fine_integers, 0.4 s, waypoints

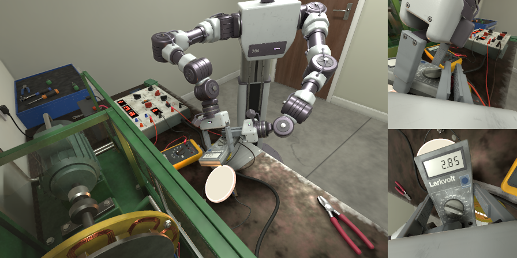R 628 -274 109, 48 15 -86, -43 -81 -39, 87. L 563 -266 133, -20 -96 -20, -95 24 -19, 9. Camera 1199 -296 676, -78 -9 -62, -3 99 -11
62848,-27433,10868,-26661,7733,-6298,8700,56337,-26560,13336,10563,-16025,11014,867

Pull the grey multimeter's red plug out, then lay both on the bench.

62698,-27783,11043,-28046,7945,-6119,7759,56455,-26589,13467,11736,-16827,10298,0
